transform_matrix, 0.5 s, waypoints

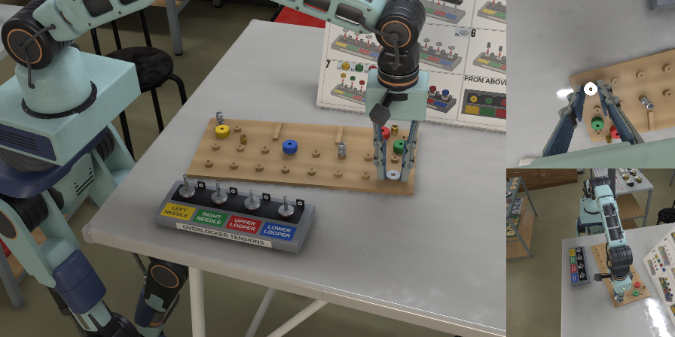R 694 84 36, 0 0 -100, -96 -26 0, 26. Base. Camera 1003 -885 870, -40 66 -63, 88 46 -8
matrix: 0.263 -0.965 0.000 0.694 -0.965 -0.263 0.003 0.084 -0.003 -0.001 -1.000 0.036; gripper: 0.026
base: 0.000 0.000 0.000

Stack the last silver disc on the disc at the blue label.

matrix: 0.263 -0.965 0.000 0.690 -0.965 -0.263 0.003 0.078 -0.003 -0.001 -1.000 0.072; gripper: 0.020
